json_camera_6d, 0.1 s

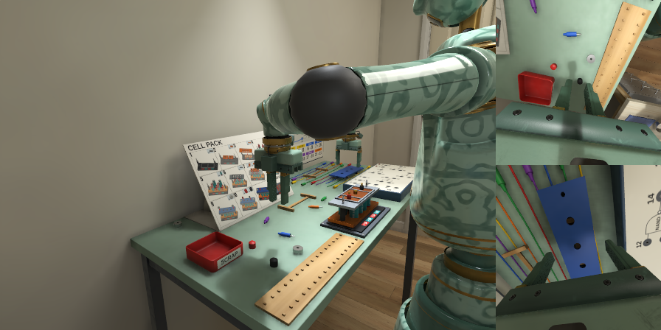R 510 -7 1381, 5 97 23, 70 12 -70, 97. L 77 81 673, 5 97 23, 75 11 -65, 24. Base. Camera 388, -5 -97 -22
{"right": {"position": [0.510, -0.007, 1.381], "rotation": [0.708, -0.197, 0.678, 0.704, 0.123, -0.699], "gripper": 0.097}, "left": {"position": [0.077, 0.081, 0.673], "rotation": [0.661, -0.208, 0.721, 0.748, 0.113, -0.654], "gripper": 0.024}, "base": [0.000, 0.000, 0.000]}

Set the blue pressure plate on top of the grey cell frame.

{"right": {"position": [0.510, -0.007, 1.382], "rotation": [0.708, -0.197, 0.678, 0.704, 0.123, -0.699], "gripper": 0.097}, "left": {"position": [0.075, 0.081, 0.672], "rotation": [0.661, -0.204, 0.722, 0.749, 0.114, -0.653], "gripper": 0.024}, "base": [0.000, 0.000, 0.000]}
